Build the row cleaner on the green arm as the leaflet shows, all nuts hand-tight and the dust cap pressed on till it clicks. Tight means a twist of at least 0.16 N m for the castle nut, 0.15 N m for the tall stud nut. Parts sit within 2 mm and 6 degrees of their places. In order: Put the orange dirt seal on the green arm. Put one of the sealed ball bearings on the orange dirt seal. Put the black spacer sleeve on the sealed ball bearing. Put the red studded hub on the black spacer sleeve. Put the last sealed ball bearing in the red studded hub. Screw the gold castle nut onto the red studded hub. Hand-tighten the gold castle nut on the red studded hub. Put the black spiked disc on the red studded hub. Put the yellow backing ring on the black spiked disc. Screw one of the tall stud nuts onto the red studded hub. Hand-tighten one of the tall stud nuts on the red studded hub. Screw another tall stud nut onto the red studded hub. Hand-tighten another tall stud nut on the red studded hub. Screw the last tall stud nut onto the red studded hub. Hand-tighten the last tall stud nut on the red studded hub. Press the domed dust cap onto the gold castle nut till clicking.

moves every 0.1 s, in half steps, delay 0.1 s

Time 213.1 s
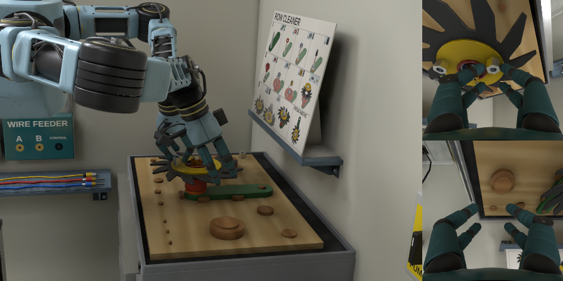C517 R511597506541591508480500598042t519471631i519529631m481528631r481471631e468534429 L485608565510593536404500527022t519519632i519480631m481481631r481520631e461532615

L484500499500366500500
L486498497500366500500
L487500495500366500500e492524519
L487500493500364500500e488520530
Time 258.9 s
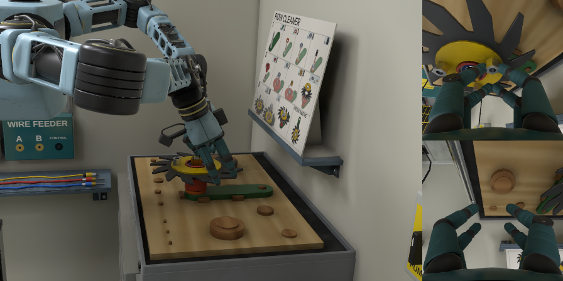C517 R511596506541591508480500598042t519471631i519529631m481528631r481471631e468535429 L503608572523593470581499558013t519514631i519485631m481494628r481505628e445524641

L486498499498620502500e522542480
L487498502498598502500e526534475
L489498502500572502500e521520476
L493498503500540500500e513512484
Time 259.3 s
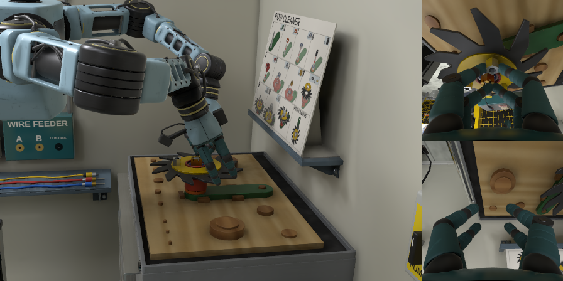C517 R511596506541591508480500598042t519471631i519529631m481528631r481471631e468535429 L500608572496593463599499487013t518514631i519485631m481494628r481505628e448531639

hold
hold
hold
Lt500488495i500522490
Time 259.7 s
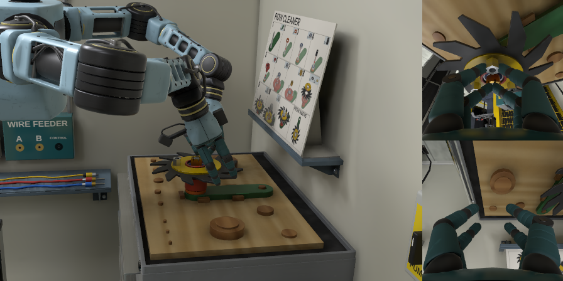C517 R511596506541591508480500598042t519471631i519529631m481528631r481471631e468535429 L499608572487593465593499463013t518514631i519485631m481494628r481505628e450532637

Lt500493497i500513494m500506497r500494497
Lt500499500i500502500m500501500r500499500
Lt500502500i500498500m500498500r500502500
Lt500504500i500496500m500496500r500504500
Li500496500m500496500r500504500
hold
Li500499500m500494502r500506502
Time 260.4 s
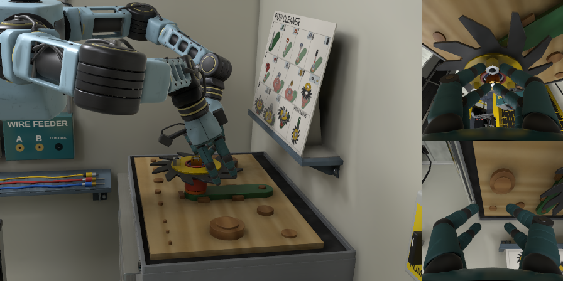C517 R511596506541591508480500598042t519471631i519529631m481528631r481471631e468535429 L499608572487593465593499463021t518518631i519481631m481490628r481509628e450532637

Lm500493502r500507502
L498498500500482500500m500493502r500508502
L502498498500440500500e484482517
L508498500500398500500m500497501r500504501
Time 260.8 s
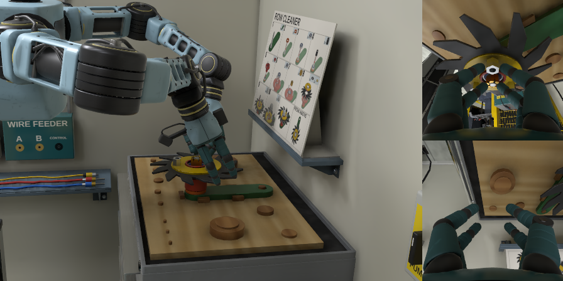C517 R511596506541591508480500598042t519471631i519529631m481528631r481471631e468535429 L499608572489593464595500469022t518519631i519480631m481483630r481516630e449532637

L510498502498374500500m500498501
L509498504498366500500e481448512
L507498506498364500500e492452500
L507498506498364500500m500499500e504468489
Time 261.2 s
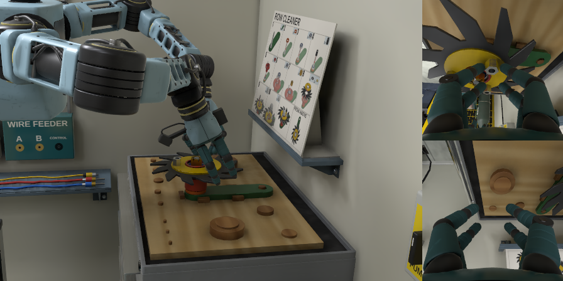C517 R511596506541591508480500598042t519471631i519529631m481528631r481471631e468535429 L502608573517593466591499542023t518519631i519480631m481481631r481519631e445526641

L505498507498364500500
L506496509498364498500
L503496513498362498500
L501498515498362498500
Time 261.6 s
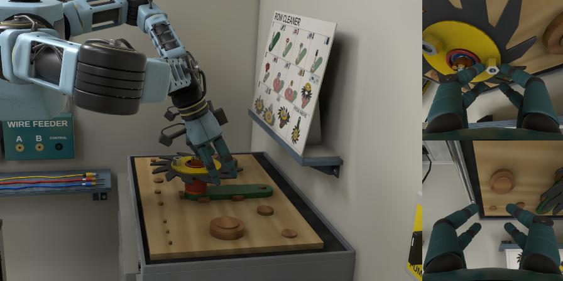C517 R511596506541591508480500598042t519471631i519529631m481528631r481471631e468535429 L504608575536593489530500595022t518519631i519480631m481480631r481519631e447521639

L497498514500362498500e544510444
L493498513500362498500e546512434
L490498510500362498500e542516435
L488500510500362498500e538522436
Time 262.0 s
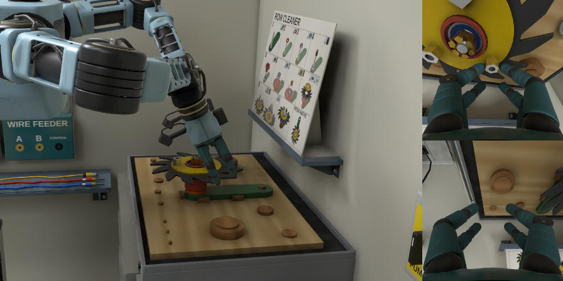C517 R511596506541591508480500598042t519471631i519529631m481528631r481471631e468535429 L504607578533592519449500586022t518519631i519480631m481480631r481519631e454523630

L486500507500364500500e532528441
L484500507500364500500e527530448
L483498503500364500500e518530461
L481498502500364498500e515528466
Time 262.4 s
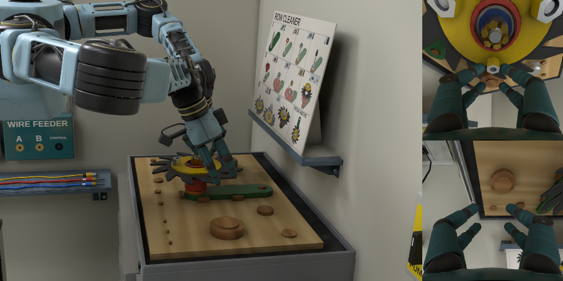C517 R511596506541591508480500598042t519471631i519529631m481528631r481471631e468535429 L501607579507592538402500519022t518519631i519480631m481480631r481519631e459527620

L482500498500364498500e508530479
L484500497500364498500e502528488
L487500493498366500500e502524498
L489500492498366500500
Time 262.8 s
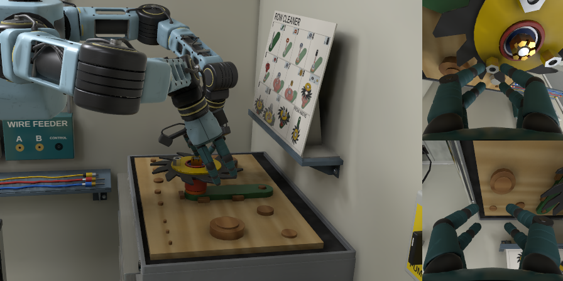C517 R511596506541591508480500598042t519471631i519529631m481528631r481471631e468535429 L498607578477592531421501439023t518519631i519480631m481480631r481519631e461532616

L490500490498366500500
L492498490500372500500
L495498493500394500500
L497500495500424500500t500496500i500506499m500505500r500496500e486504528
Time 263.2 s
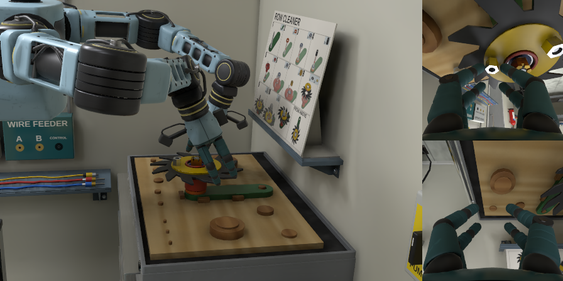C517 R511596506541591508480500598042t519471631i519529631m481528631r481471631e468535429 L497607576462593505489500401023t518519631i519480631m481480631r481519631e460536619

L496500497500458500500
Lt500496500i500506500r500496500
L498498502t500501500i500502500m500505500r500496500
Li500499500m500505500r500496500
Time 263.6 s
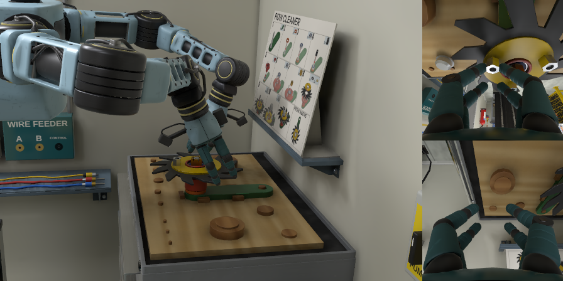C517 R511596506541591508480500598042t519471631i519529631m481528631r481471631e468535429 L496608575462592495515500401016t518516631i519484631m481485631r481515631e458536623

Li500500499r500496500
Lt500494498i500508497m500505498r500495498
Lt500489497i500516494m500510495r500489495
Lt500486495i500521491m500516492r500484492
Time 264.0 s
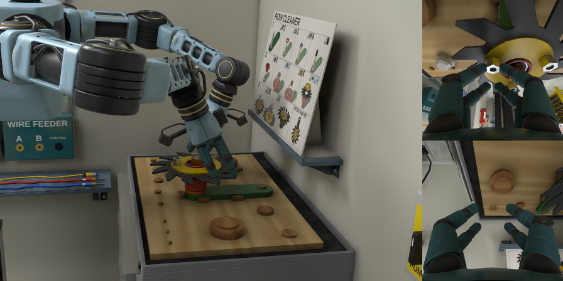C517 R511596506541591508480500598042t519471631i519529631m481528631r481471631e468535429 L497608575462592495514500401015t518516631i519485631m481490630r481511630e458536623

Lm500513493
L498498502500516500500t500487495
L499498506500556498500
L498498510500596498500i500520491
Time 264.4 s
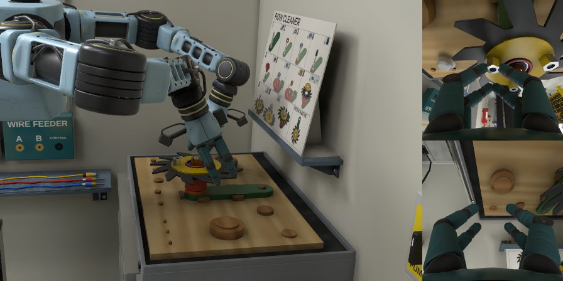C517 R511596506541591508480500598042t519471631i519529631m481528631r481471631e468535429 L497608575462592497509500400013t518515631i519486631m481495628r481506628e459537623

L500498512500620500500e516488460
L503498513500626500500e515480466
L506498511502628500500
L506498509502628500500
